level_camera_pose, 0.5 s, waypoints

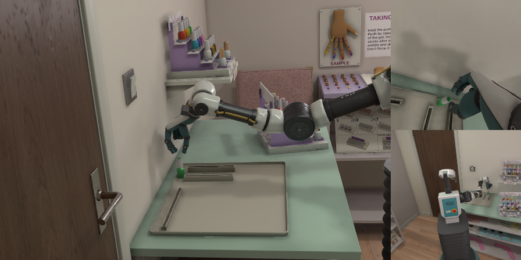R -105 584 1582, 0 100 0, -89 0 45, 23, tips 15 28 124, 23 66 125, 6 65 125, -10 41 66, -21 39 60. Base. Camera 691, -3 31 95, 100 8 0
R474646646500600500411500545023t500500500i500500500m500500500r500500500l500500500 B500500500

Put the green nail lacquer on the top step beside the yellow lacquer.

R473649646500600500411500545023i500499500
